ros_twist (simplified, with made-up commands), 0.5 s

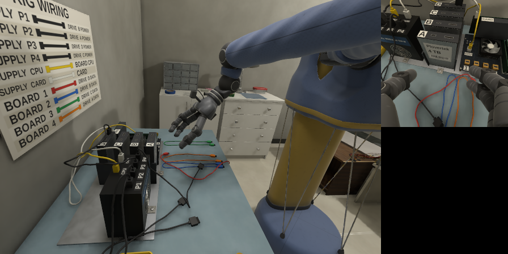R 227 -885 944, 23 -66 -72, -97 -23 -10, 100, tips 0 -66 177, 15 57 178, -15 56 178. Base. Camera 786 -902 1231, -91 9 -41, 7 100 7

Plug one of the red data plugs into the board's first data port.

twist: {linear: {x: 0.038, y: 0.080, z: -0.059}, angular: {x: 0.48, y: 0.24, z: 0.41}}
gripper: {position: 0.062}
thumb: {thumb_x: 0.000, thumb_y: 0.028, thumb_z: 0.000}
index: {index_x: 0.000, index_y: -0.037, index_z: 0.000}
middle: {middle_x: 0.000, middle_y: -0.037, middle_z: 0.000}
cmd_vel: {linear: {x: 0.000, y: 0.000}, angular: {z: 0.000}}
